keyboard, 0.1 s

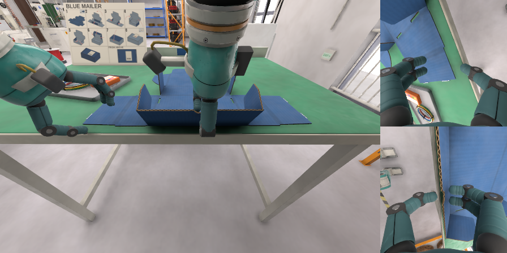R 26 152 209, 0 96 29, 0 -29 96, 20, tips 0 -20 129, 12 17 130, -12 17 130. L -214 165 238, 23 89 38, -45 45 -77, 62, tips 0 40 138, 12 -39 140, -12 -39 140. Base. Head 0 40. Camera 197, 0 64 77, 100 0 0

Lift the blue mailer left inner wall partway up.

R> x4 thumb 0 3 0 index 0 -1 -1 L> s1
